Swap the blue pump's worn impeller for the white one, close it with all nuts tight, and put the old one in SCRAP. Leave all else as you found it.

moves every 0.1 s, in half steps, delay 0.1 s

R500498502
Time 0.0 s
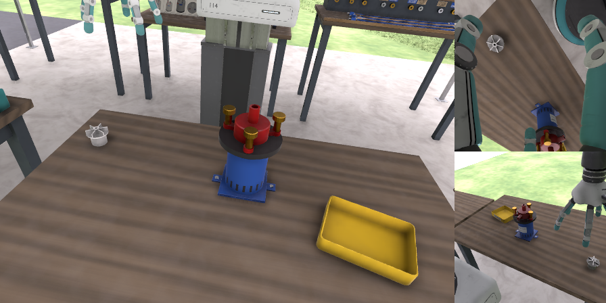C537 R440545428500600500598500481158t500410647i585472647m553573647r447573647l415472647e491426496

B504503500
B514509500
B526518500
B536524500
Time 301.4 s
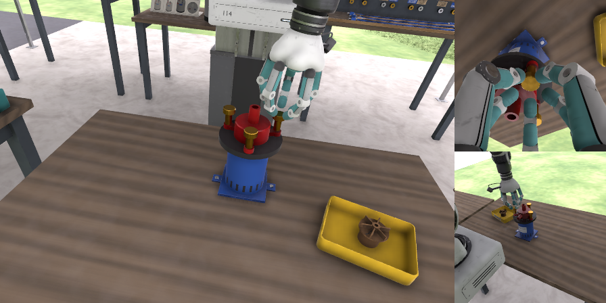C537 R532568376491600498498498400031t500476646i523493646m514519647r486519646l477493647e527434449

R498498502510396504500
R500498504510396502500
R500498504510396502500
R498498502510394502500
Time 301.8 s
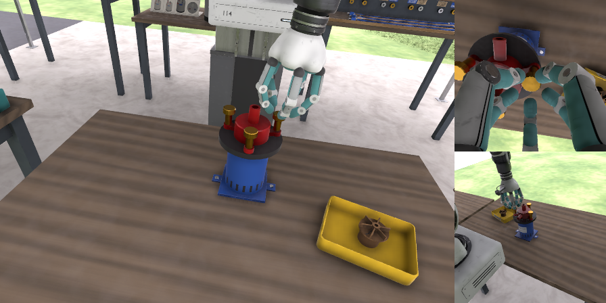C537 R532568376490599498569506428031t500476646i523493646m514519647r486519646l477493647e527434449

R498498502510394502500
R498498502510396502500
R498498502510396502500
R498498502510396502500
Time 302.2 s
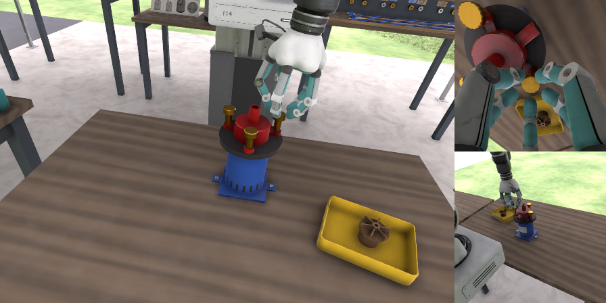C537 R532568376490600498599510490031t500476646i523493646m514519647r486519646l477493647e527434449

R498498502510396502500
R498498502510394502500
R498498502510394502500
R498506504508416502500
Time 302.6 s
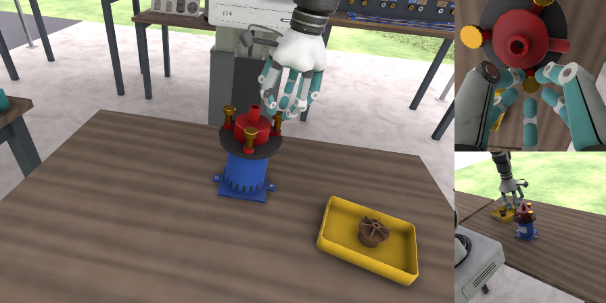C537 R532568376490600498570508571031t500476646i523493646m514519647r486519646l477493647e527434449

R498516504504448500500
R498518502502474500500
R498512502
hold
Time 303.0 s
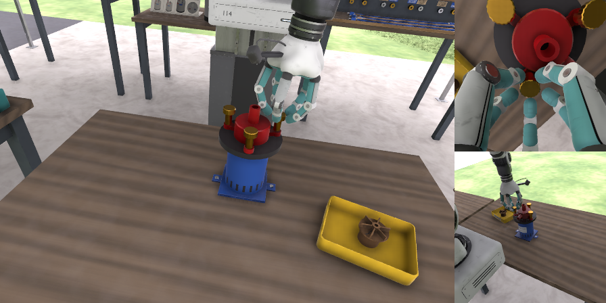C537 R532571376490600498541505591031t500476646i523493646m514519647r486519646l477493647e528436447

hold
R498498502
Rt500503500i497501500m498497500r502498500l504501500
R498500502498504500500t500504500i496501500m497496500r502497500l505501500
Rt500504500i496501500m497496500
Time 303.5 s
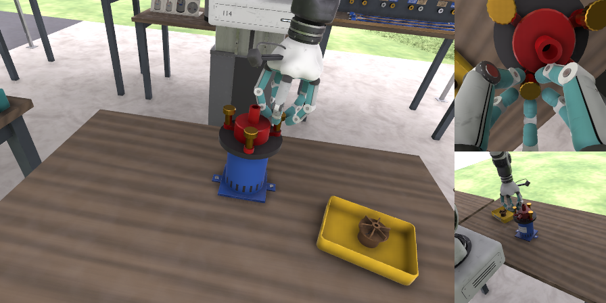C537 R532572376490600498541506591029t500478646i522493646m513518647r487518646l479493647e528436447

R500498502500506500500t500504500i495502500m497495500r502497500l505502500
R500496502500514500500t500499500i495502500m500499500r502496500l501500500
R498498502498526498500t500499500i500500499m500500499r501498500
R498498502494554498500t500506497i492503495m493492495r504494496l509503495
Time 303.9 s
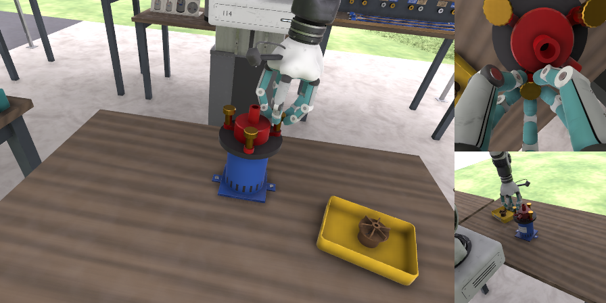C537 R532572376490599499549506587025t500479647i519493648m512516648r488516647l481494648e528436447

R498498502490584498500t500512494i485506490m489485490r509488491l517505490
R498498502490598498500t500514493i481507489m487483488r511485489l520506488
R498498502490602498500t500514492i480507488m486482487r511484488l521506487
R498496502490602498500
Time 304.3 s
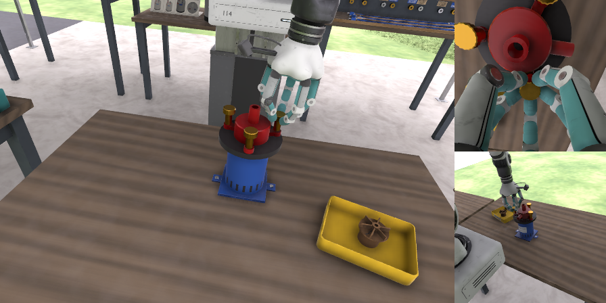C537 R532572376490600498586509550021t500481646i517493646m512514646r489515646l482495646e528436447

R498496502490602498500l522506487
R498496500490602498500r511484489
R498496502488602498500i482508489m486483488
R498496502488602498500
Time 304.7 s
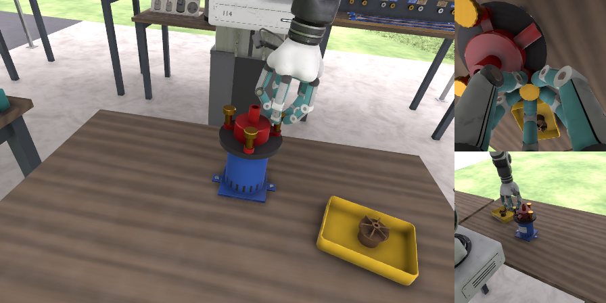C537 R532572376490600499596509475021t500481646i517493646m511514646r489515646l482495647e528436447

R498496502490602498500
R498496500490604498500
R498496500488606500500
R498496502488606500500
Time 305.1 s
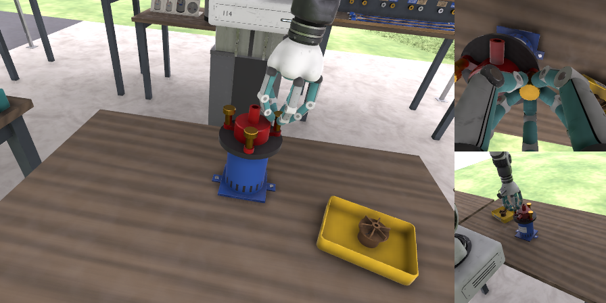C537 R533572376491600499551504414021t500482646i516494645m511514646r489515646l482495647e528436447

R498498502488606498500
R496498502488606498500t500513493i483507490m486483487r513484487l523506485
R496496502488606498500
R498496502490606500500
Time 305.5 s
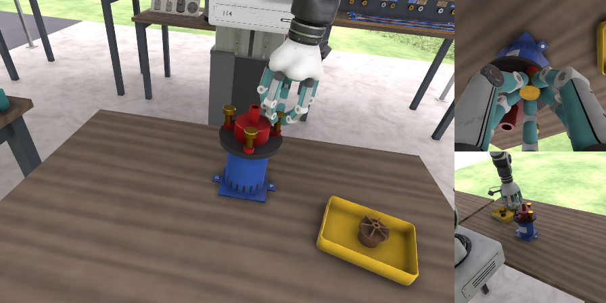C537 R533572376491600499465496407021t500482645i516495645m511515646r489515646l482495647e527436447

R498498502490606500500
R496498502488606500500
R496498502488606498500
R498498502488606498500
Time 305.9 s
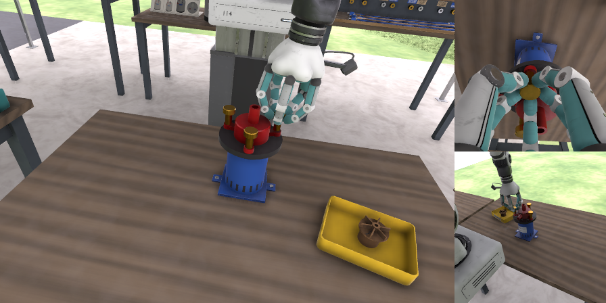C537 R533572376491600499408491461021t500483645i516495645m511515647r489516646l482495647e527436447

R498496502490606498500
R498496502490606500500t500512494i483506490m485482485r512483487l522505486
R498498504490606500500
R498498504488606500500
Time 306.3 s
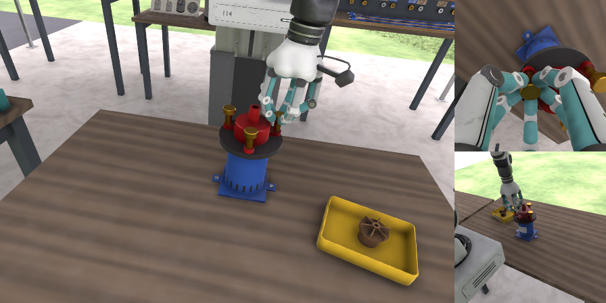C537 R533572376491600499408492539021t500483645i517495645m512515647r489516646l482496646e527436447

R496498504490604498500
R498496504492592498500m483482485l522504487
R498498502494554500500
R498498502498518502500
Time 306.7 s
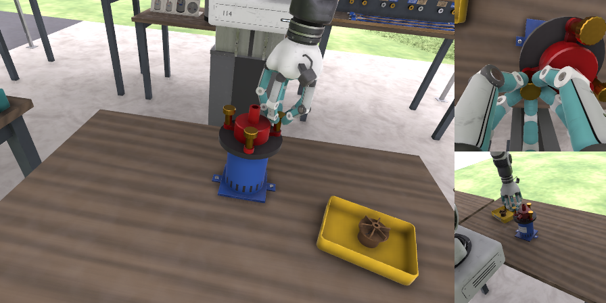C537 R532572376491600498455498589021t500482645i517494646m512515647r490516646l483495646e527436447

Rt500510495i485506491m484485487r509486490l519503489
Rt500508497i488505494m486488490r507489493l516503492
R498496502t500506497i491504495m490491493r505492495l511502494
R498494504t500502499i497501498m497497498r502497498l504501498
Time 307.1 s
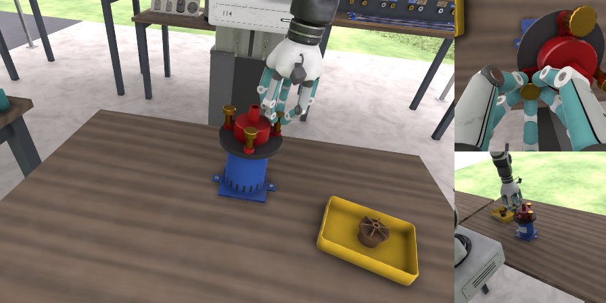C537 R532572376491600498458498591021t500482646i517494646m511515647r489516646l482495646e527436447

R498490504500498500500t500500499i500500499m501500500r501500500l501500500
R500480502500488502500t500500499i501500500r501500500l500500499
R500474502502472504500t500500499m501500499r500501499l500500499
R500480502506438504500t500500499m501501499r500501499l500500499
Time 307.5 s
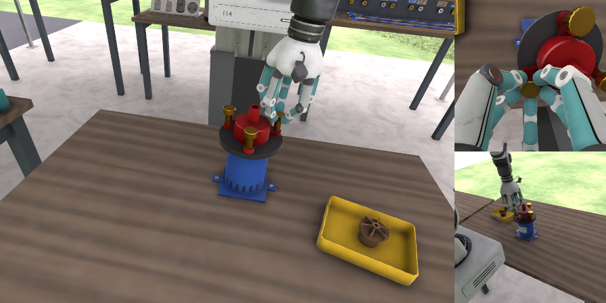C537 R532571376491600498455497589024t500480646i519494646m513516648r489517646l481494647e527435448

R498494502510410504500t500497501i503499500m502504500r498502500l496499500
R498500502510398502500t500496501
R498500502512396502500i503499500r498502501l497498501
R498498502512396502500
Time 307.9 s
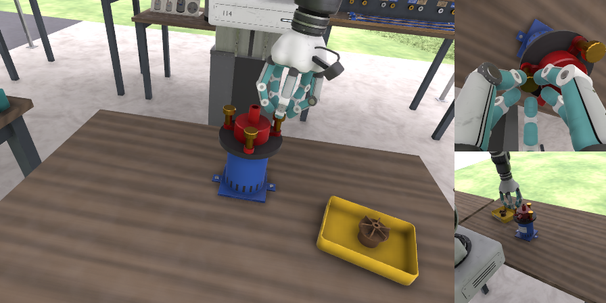C537 R533568376489599498408491539029t500478646i521493646m514519647r488518646l478494646e528434449

R498498502512396502500
R498498504510396502500i501500500r499501500
R498498502510396502500
R498498502512396502500
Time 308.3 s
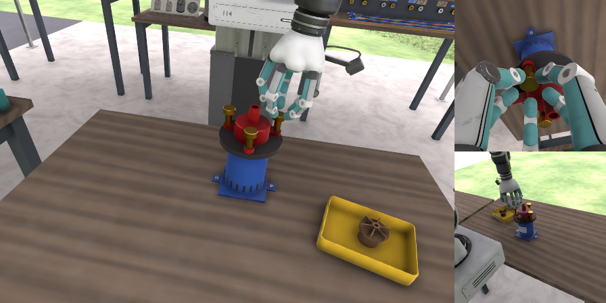C537 R532568376489599498408489462031t500477646i522493646m515519647r487519646l477493647e528434449

R498498502512396502500
R498498502512396502500
R498498502510396502500
R498498502510396502500
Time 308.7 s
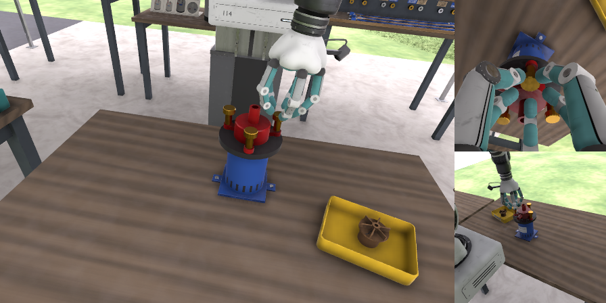C537 R532568376489599499462495408032t500477646i523493646m515519647r486520646l477493647e528434449

R498498504512396504500
R498498502512396504500
R500498502510396502500
R498498502510396502500
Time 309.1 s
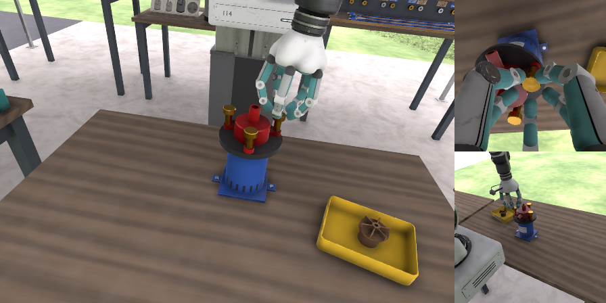C537 R532568376489599498539503408032t500477646i523493646m515519647r486520646l477493647e528434449

R498498504512396502500
R498498502512396502500
R498498502512396502500
R498498502510396504500
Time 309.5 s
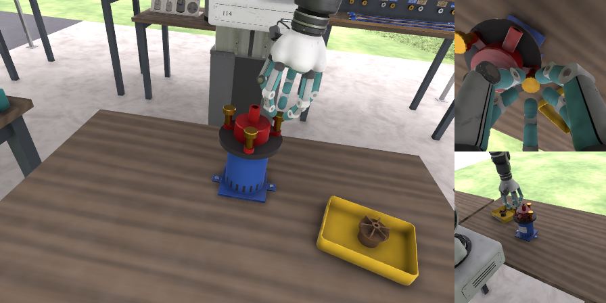C537 R532568376489599498588509454032t500477646i523493646m515519647r486520646l477493647e528434449

R498498502510396502500
R500498502512396502500
R498498502512396502500
R498498502510394502500
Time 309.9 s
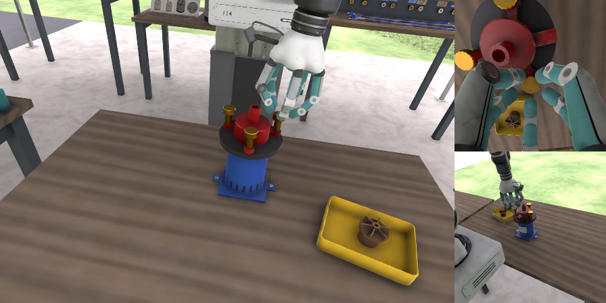C537 R532568376489599498591511540032t500477646i523493646m515519647r486520646l477493647e528434449

R498498504510396502500
R498506504508420502500
R498516502504452502500
R498516502502476500500
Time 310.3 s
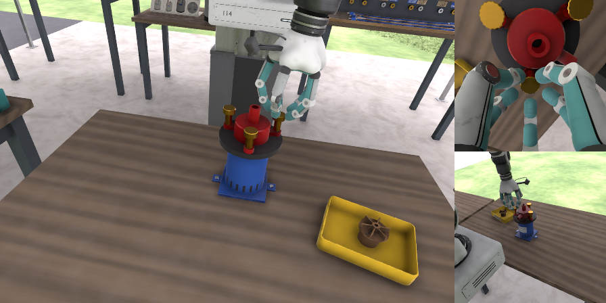C537 R532569376489599498550507586032t500477646i523493646m515519647r486520646l477493647e528434449

R498510502
R498504502
hold
hold
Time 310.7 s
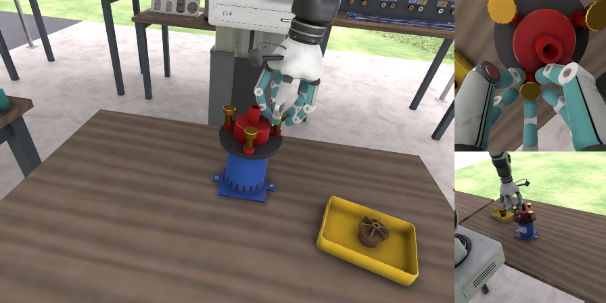C537 R532572376490599498541506591032t500477646i523493646m515519647r486520646l477493647e528436447

Rm499499499l501501499
R498498502500502500500t500503500i497501500m497496499r501497500l505502499
R498498502500504500500t500504501i496501501m496496500r502497501l505502500
R498498502500506500500i496501500m497496500r502497500
R498498502498514500500t500505500i495501500m497496500r503496500l504501500
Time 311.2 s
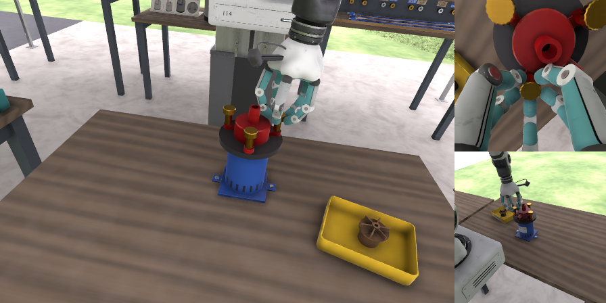C537 R532572376489599498543506590025t500480647i520494647m512516647r487517647l481494647e528436447

R498500502496526500500t500501500i494502500m500500499r503495500l500499500
R500500502494556498500t500504498i496502498m496496497r502496498l505501498
R500500502490588498500t500509495i488504493m491489493r507490493l513504493
R498500502488604498500t500515491i481507487m487483488r511485488l520506488
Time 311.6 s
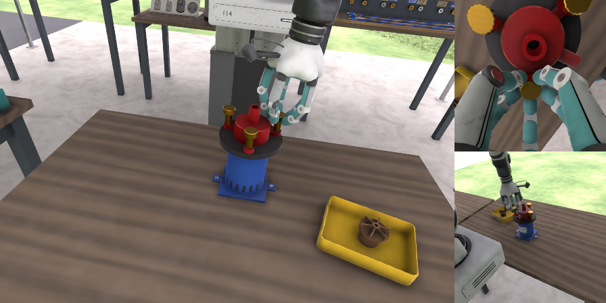C537 R532572376489599498576510565023t500481647i518494647m512515647r489516647l482495647e528436447

R498498502488606498500t500516491i479507486m486482487r512483487l521506487
R498498502488606496500i480507487r511484488
R500498502488606496500i481507488m486484488
R500496502488606498500r511484489
